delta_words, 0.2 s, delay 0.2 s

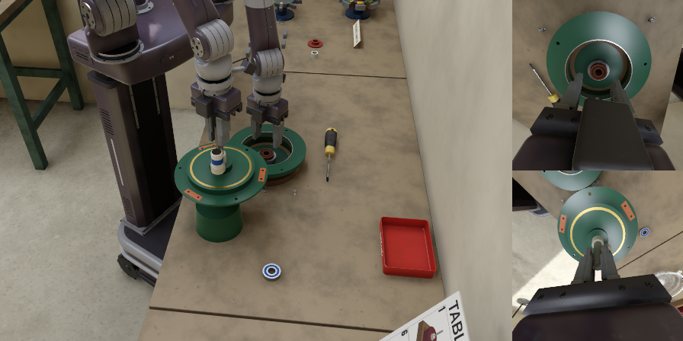R -84 689 869, 0 100 1, 80 1 -60, 16. L 22 850 1065, 0 100 1, -82 0 57, 54. Base. Camera 944, -1 67 74, 100 1 0

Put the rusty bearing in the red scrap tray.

R up 6 away 1 tipaway 0 close 16 L down 33 away 4 B500500500
